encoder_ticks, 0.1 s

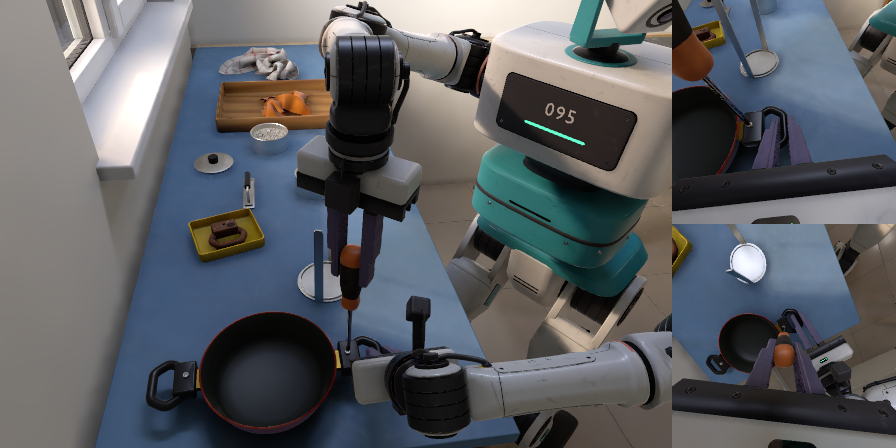R joints 109 6 -91 56 -75 102 -148, 541 -39 235, -1 0 -100, -32 95 0, 28. L joints 75 15 -81 52 -59 84 -90, 500 -12 44, -38 -60 -70, -84 54 0, 13. Torso joints 264. Base. Camera 856 266 660, -53 -57 -63, -74 67 2
3287,2119,1016,2685,1197,3205,369,28,2905,2220,1132,2639,1375,3006,1020,13,264,0,0,2048

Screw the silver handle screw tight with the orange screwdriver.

3288,2122,1003,2690,1205,3195,481,18,2905,2219,1132,2637,1375,3008,1017,0,264,0,0,2048
